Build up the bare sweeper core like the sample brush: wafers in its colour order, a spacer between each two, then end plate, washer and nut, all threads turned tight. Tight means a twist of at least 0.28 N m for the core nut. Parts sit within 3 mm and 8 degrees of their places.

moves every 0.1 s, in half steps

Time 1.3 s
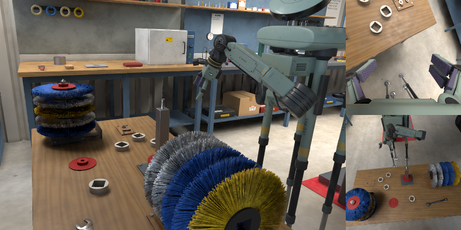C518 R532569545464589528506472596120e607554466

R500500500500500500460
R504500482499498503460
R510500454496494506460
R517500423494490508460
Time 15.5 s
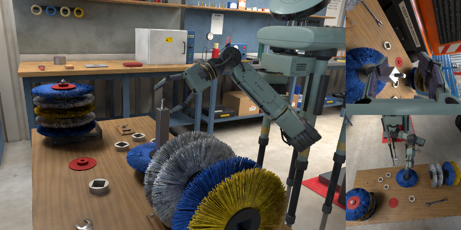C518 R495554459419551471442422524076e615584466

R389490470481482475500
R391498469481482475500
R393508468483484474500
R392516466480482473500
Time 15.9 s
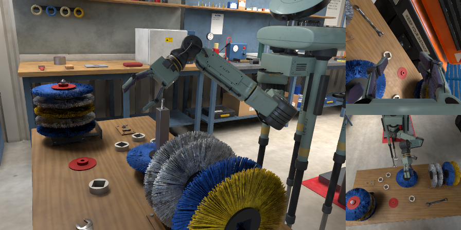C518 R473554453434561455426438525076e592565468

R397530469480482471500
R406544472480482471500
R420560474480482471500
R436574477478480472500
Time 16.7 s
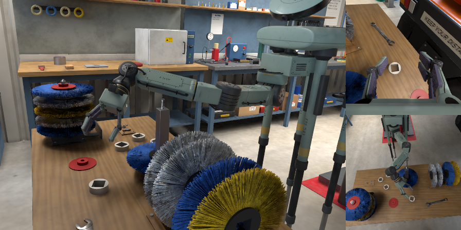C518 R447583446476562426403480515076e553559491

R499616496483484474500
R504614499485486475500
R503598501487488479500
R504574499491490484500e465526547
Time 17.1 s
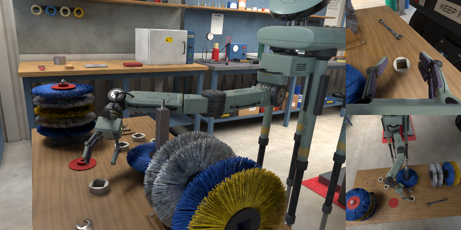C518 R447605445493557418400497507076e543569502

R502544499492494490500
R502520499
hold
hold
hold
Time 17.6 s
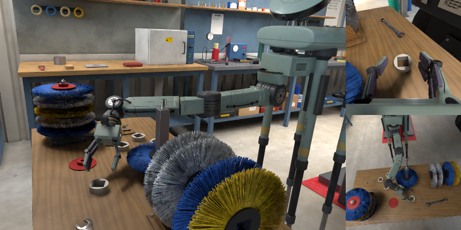C518 R448609445496555416400500505076e540570506

hold
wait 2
R501514485
R501528470
R501538466
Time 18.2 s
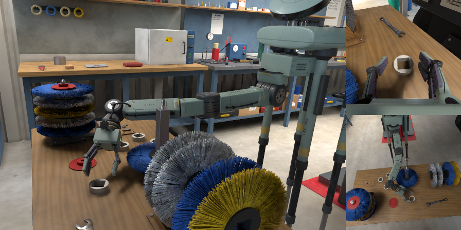C518 R448612441496555417400500505076e539572507

R499536477
R499534485
R499530492
R499518498
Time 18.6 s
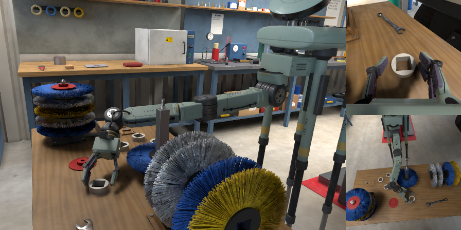C518 R448619438496555417400500505076e538576511

hold
hold
hold
R500500500502500499460
R500500500500500500460
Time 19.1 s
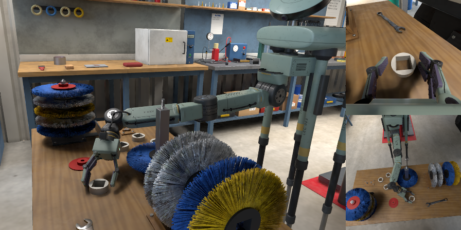C518 R448619438496555417400500505075e538576511

R500500500500500500460
R500500500500500500460
R500500500500500500460
R500500500500500500490
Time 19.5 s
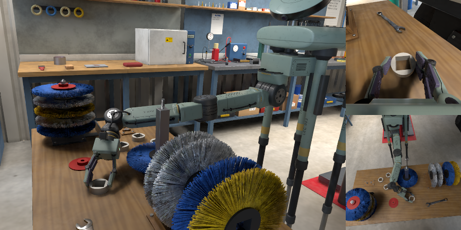C518 R448619439496555417400500505059e538576511

R499500498500500500490
R500500500500500500490
hold
hold
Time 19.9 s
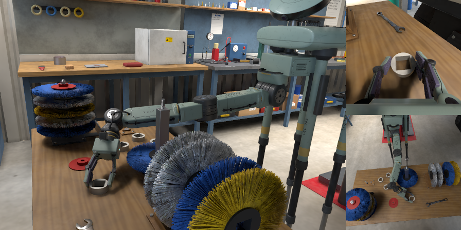C518 R448619439496555417400500505058e538576511

R500496500
R500472500
R501446504500502500500
R505426515500508500500
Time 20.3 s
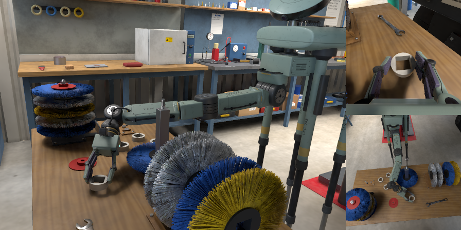C518 R448614439496555417400500505058e539573508

R511422528500514500500
R520418540502520499500
R526412553502526499500
R532408559502530499500
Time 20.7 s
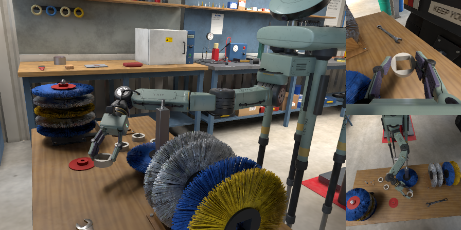C518 R451597447483555418402500520058e552563492

R536410558502532499500
R539410554502534499500
R545410553500536500500
R548410549500538500500
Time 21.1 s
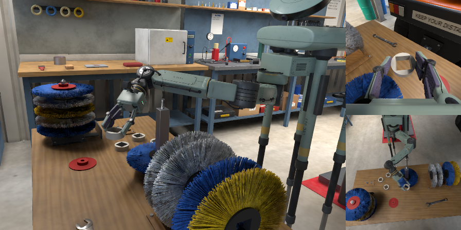C518 R460578458464555425410500543058e568553480

R553414546501538497500
R555418539501538497500
R559422533500540500500
R564428527500540500500
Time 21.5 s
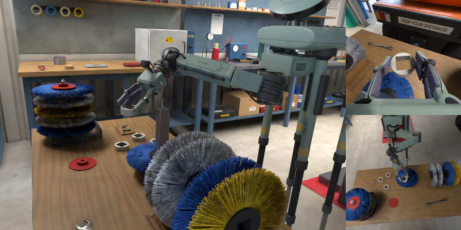C518 R471561466445555437425500566058e587546472

R566434522502540499500
R568440515502540499500
R570444508502540499500
R573454503500540500500
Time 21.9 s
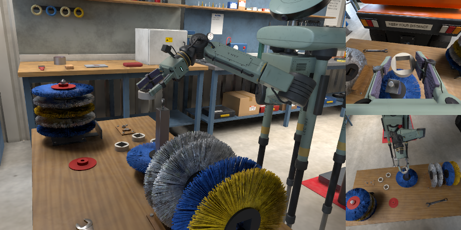C518 R485548470430555455446500584058e608546468

R571464499500538500500
R554490497501528502500
R528520497502514499500
R510530499502506499500
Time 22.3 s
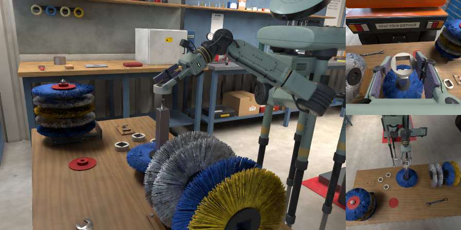C518 R497546470422555469463500593058e622553466

R502520499
hold
hold
hold
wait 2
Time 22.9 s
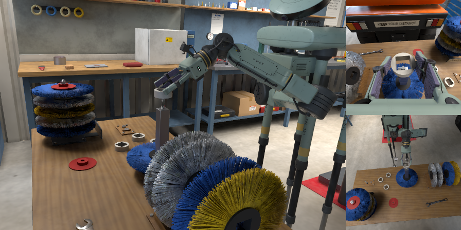C518 R497548470422555470464500593058e622555466

R500520500
R500540500
R500550500
R502548499
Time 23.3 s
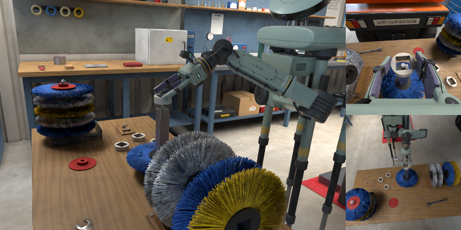C518 R497555470422555470464500593058e623558465

R502548499
R500552500
R500566500
R500580500
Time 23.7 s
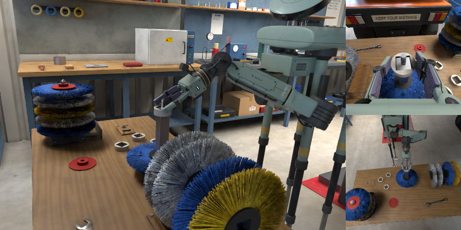C518 R497566470422555470464500593058e625565465

R500594500
R500596500
R500598500
R500594500
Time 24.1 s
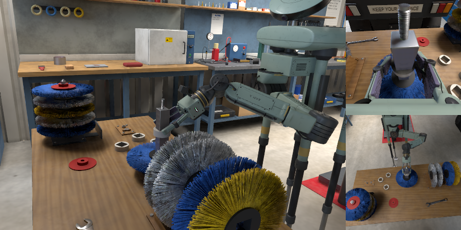C518 R497585469422555470464500593058e628578465

R500584500
R501568502
R501548502
R500530500
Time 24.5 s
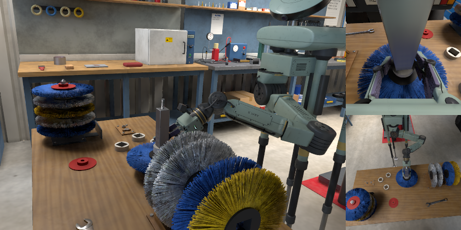C518 R497600470422555470464500593058e630588467

R500514500
hold
hold
R500500500500500500515
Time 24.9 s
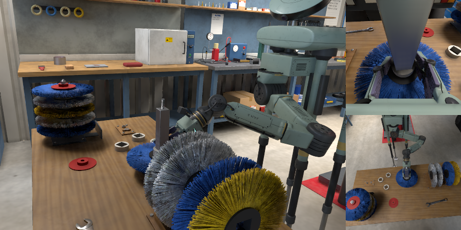C518 R497601470422555470464500593058e630589468

hold
hold
hold
R503498501
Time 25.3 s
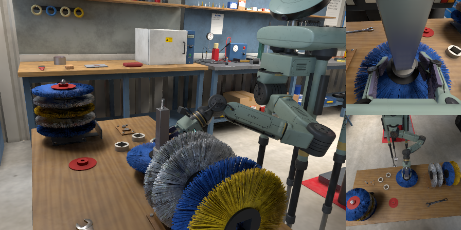C518 R497601470422555470464500593073e630589468

R516488505e515486499
R533476510
R548468518
R556468523
